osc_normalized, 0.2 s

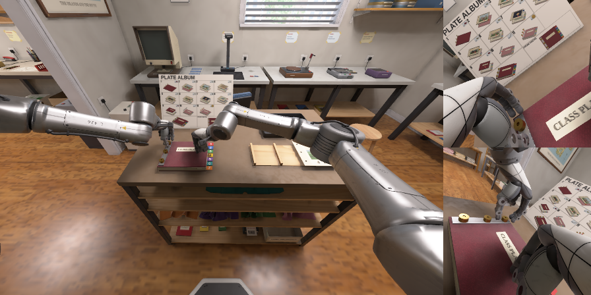R 636 110 43, 0 18 -98, 77 63 12, 0, tips 22 48 87, 18 53 135, 7 47 80, -11 44 72. L 692 258 55, -1 2 -100, -100 0 1, 36, tips 14 -25 134, 25 -76 135, 7 -79 135, -11 -45 68. Base. Head 0 42. Camera 137 1 516, 74 0 -67, 0 -100 0

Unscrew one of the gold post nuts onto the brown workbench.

[0.000, 0.003, 0.000, 0.000, 0.000, 0.000, 1.00, 0.000, 0.000, 0.000, 0.000, 0.000, 0.000, 0.000, 0.000, 0.000, 0.000, 0.000, 0.000, -0.004, 0.006, -0.001, 0.005, 0.003, -0.532, 0.33, 0.000, 0.000, 0.000, 0.000, 0.000, 0.000, 0.000, 0.000, 0.000, 0.000, 0.003, 0.009, 0.000, 0.000, 0.000, 0.000, 0.000]
